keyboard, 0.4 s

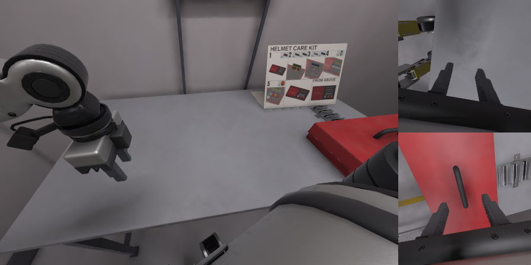R 660 228 316, -2 99 14, -15 -14 98, 60. L -178 275 164, 0 100 0, -17 0 99, 41. Base. Head -28 45. Camera 417, 0 70 71, 100 0 0

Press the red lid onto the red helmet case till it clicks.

esc
